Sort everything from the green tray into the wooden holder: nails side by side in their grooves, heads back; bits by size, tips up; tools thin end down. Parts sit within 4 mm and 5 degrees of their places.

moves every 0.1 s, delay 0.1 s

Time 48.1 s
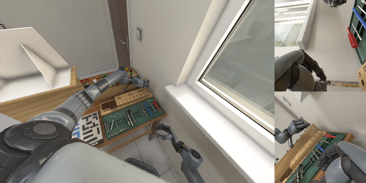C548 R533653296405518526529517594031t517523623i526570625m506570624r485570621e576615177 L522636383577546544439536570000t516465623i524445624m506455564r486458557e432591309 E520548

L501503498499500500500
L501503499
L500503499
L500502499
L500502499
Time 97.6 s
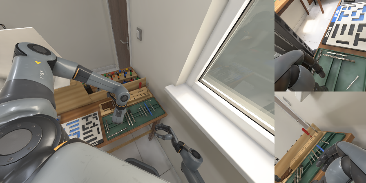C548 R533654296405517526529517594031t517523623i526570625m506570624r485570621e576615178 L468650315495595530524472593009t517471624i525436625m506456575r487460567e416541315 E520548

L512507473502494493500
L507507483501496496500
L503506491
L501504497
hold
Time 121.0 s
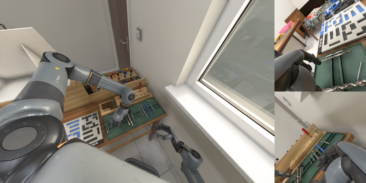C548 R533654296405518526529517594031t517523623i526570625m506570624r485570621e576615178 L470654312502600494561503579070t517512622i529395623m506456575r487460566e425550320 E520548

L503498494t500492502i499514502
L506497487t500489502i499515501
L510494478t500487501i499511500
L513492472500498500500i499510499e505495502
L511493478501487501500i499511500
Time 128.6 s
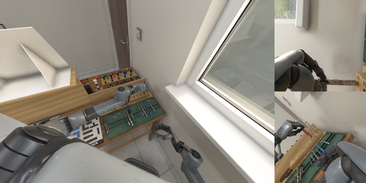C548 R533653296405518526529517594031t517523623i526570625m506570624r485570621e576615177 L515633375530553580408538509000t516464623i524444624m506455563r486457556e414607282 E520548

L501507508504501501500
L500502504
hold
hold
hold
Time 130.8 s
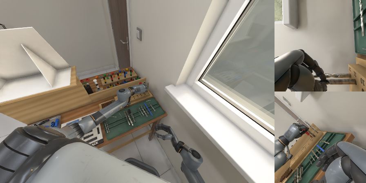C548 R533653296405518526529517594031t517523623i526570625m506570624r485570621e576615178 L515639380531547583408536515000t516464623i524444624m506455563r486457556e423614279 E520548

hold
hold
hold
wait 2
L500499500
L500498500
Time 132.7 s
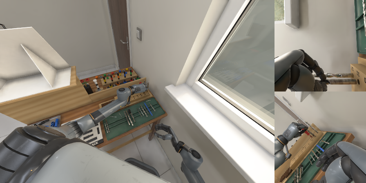C548 R533653296405518526529517594031t517523623i526570625m506570624r485570621e576615177 L515638380531547583408536514000t517464623i524444624m506455563r486457556e422613279 E520548

L501502501
hold
L500502500
L500502500
L499502500
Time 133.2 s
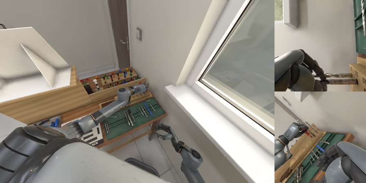C548 R533653296405518526529517594031t517523623i526570625m506570624r485570621e576615177 L516639380531547583408536515000t517464623i524444624m506455563r486457556e423613279 E520548

L499502500
L500502500
L500502500
L500502499
L501503499
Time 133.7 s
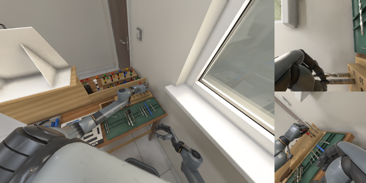C548 R533653296405518526529517594031t517523623i526570625m506570624r485570621e576615177 L515640380531547583408536514000t517464623i524444624m506455563r486457556e424614279 E520548

L501504499
L501504499501501501500
L500504499
L500505500
L500505500
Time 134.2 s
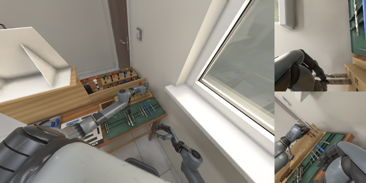C548 R533653296405518526529517594031t517523623i526570625m506570624r485570621e576615177 L516642380531546583408535516000t517464623i524444624m506455563r486457556e425615278 E520548

L501505500
L501505500
L500505500
L499504500
L500503500
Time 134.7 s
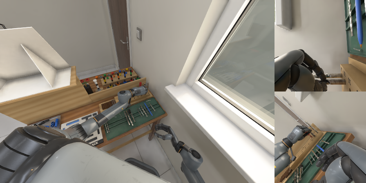C548 R533653296405518526529517594031t517523623i526570625m506570624r485570621e576615177 L516645380531546583408535516000t517464623i524444624m506455563r486457556e427616277 E520548

L500503500
L500502500
Lt502490497i499508497
L500500500t500499500i500501500
Lt500501500i500499500
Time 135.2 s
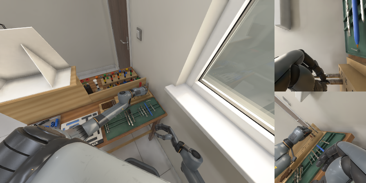C548 R533653296405518526529517594031t517523623i526570625m506570624r485570621e576615177 L516647380531546583408535516000t516464623i524444624m506455563r486457556e428617276 E520548

Lt501501500i500498500
Lt501502500i500498500
Lt501502500i500498500
Lt500504500i500497500
Lm500501502r500501502
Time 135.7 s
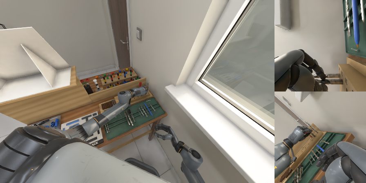C548 R533653296405518526529517594031t517523623i526570625m506570624r485570621e576615178 L516646380531546583408535516003t517467624i525441625m506455563r486457556e428617276 E520548

Li500498500m500501506r500501505
Li500498500m500502507r500501505
Lm500501507r500501505
Lm500500506r500501505
Lr500501504
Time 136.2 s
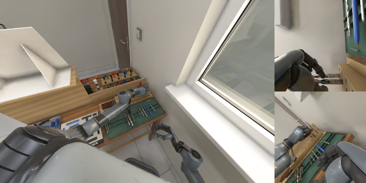C548 R533653296405518526529517594031t517523623i526570625m506570624r485570621e576615178 L516646380531546583408535516006t516470624i525437625m506457571r487458562e428617276 E520548

Lm500500503r500501503
Lr500501502
L500499497t500501500i500499500m500500501
L500496493
L498491487499501502500
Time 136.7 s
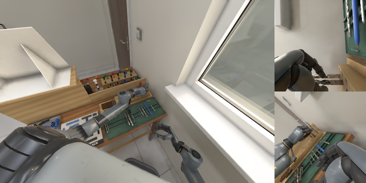C548 R533653296405518526529517594031t517523623i526570625m506570624r485570621e576615177 L516646379531547583408535515007t516470624i525437625m506457575r487460567e428617276 E520548

L496486481498503504500
L493484475496506506500
L491484470493509508500
L488486468491512511500
L485488469490514513500
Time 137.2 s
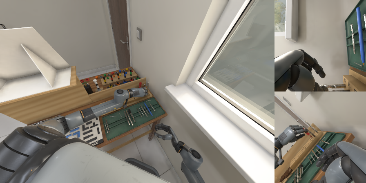C548 R533653296405517526529517594031t517523623i526570625m506570624r485570621e576615178 L513639366534556575406526523008t516471624i525436625m506456575r487460567e410603282 E520548

L482491469490514515500
L480494469490515517500
L478497470489516519500
L477499472489517521500
L477501473490517522500e505462513
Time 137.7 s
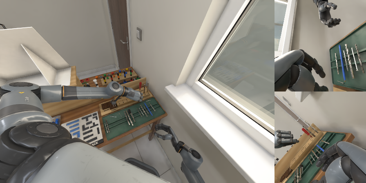C548 R533653296405517526529517594031t517523623i526570625m506570624r485570621e576615178 L503636350532576556410506543008t516471624i525436625m506456575r487460567e397566297 E520548

L478504473490517522500
L478508474491517523500
L478510476492517524500
L480514478494517524500
L482517481495517523500
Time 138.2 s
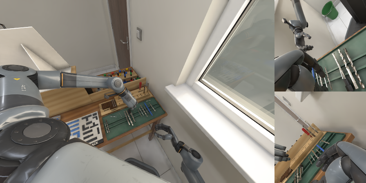C548 R533653296405518526529517594031t517523623i526570625m506570624r485570621e576615178 L490639334511593535430482569008t516471624i525436625m506456575r487460567e401552303 E520548

L487518486497516521500
L492518492498513517500
L497516496499509512500
L500513499500505506500
L502507501500502502500
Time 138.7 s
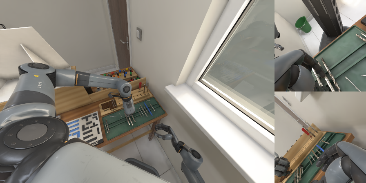C548 R533653296405518526529517594031t517523623i526570625m506570624r485570621e576615177 L483650327487594531460466585008t516471624i525436625m506456575r487460567e410555311 E520548

L501503500
hold
hold
hold
L500505500500500501500
L500511499
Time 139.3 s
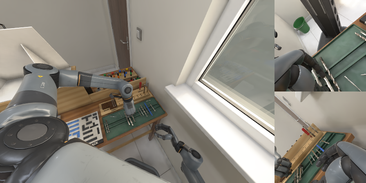C548 R533653296405518526529517594031t517523623i526570625m506570624r485570621e576615177 L483651328486594531461466586008t516471624i525436625m506456575r487460567e412557312 E520548

L500514499
L500514500
L500511500
L500506500
L499502499
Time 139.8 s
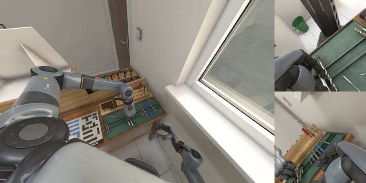C548 R533653296405518526529517594031t517523623i526570625m506570624r485570621e576615177 L483657327485594531461466586008t516471624i525436625m506456575r487460567e414560313 E520548

L497500498
L495499498
L494499497
L493499497
L493499497
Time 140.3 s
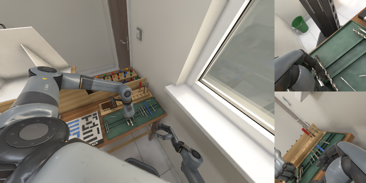C548 R533653296405518526529517594031t517523623i526570625m506570624r485570621e576615177 L481658326485594531461466586008t516471624i525436625m506456575r487460567e412560312 E520548

L493499497
L495499498
L498498499
L502497501
L505498502
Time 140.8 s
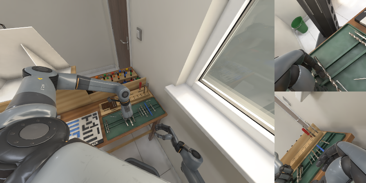C548 R533653296405518526529517594031t517523623i526570625m506570624r485570621e576615178 L478657325485594531461466586008t516471624i525436624m506456575r487460567e410558311 E520548

L507499503
L507500503
L506500503
L504502502
L503504501
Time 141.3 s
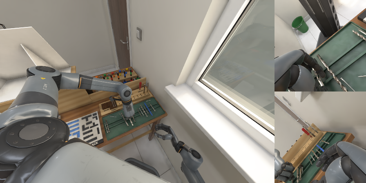C548 R533653296405518526529517594031t517523623i526570625m506570624r485570621e576615177 L481657327485594531461466586008t516471624i525436624m506456575r487460567e412559312 E520548

L501506500
L500507500
L497505499
L495502498
L494501497
